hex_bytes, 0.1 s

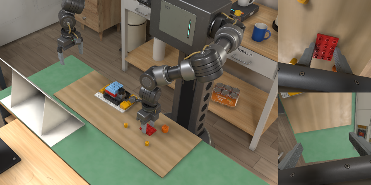R -301 982 1362, 0 100 0, -63 0 -77, 110. L 72 1145 1057, 0 100 0, 68 0 73, 45. Base. Camera 1172, 2 66 75, 100 -3 0

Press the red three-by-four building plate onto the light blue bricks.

80080080080080080000280080080080080080097D800800800
